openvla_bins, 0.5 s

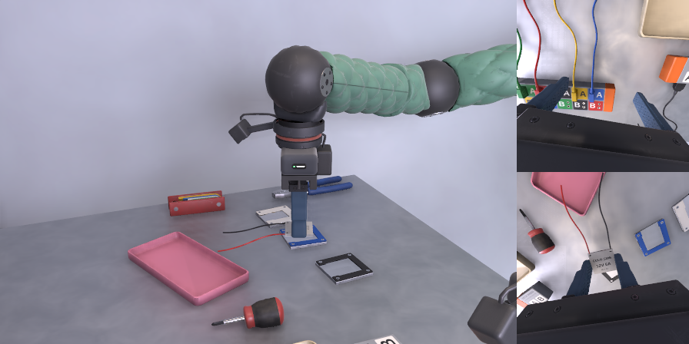R 59 72 801, 3 93 36, 6 -36 93, 39. L 231 206 425, 3 93 35, -17 -34 92, 110. Camera 1341, -2 -93 -35

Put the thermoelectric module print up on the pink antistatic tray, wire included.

80 131 123 129 193 153 70 128 128 128 128 128 128 255
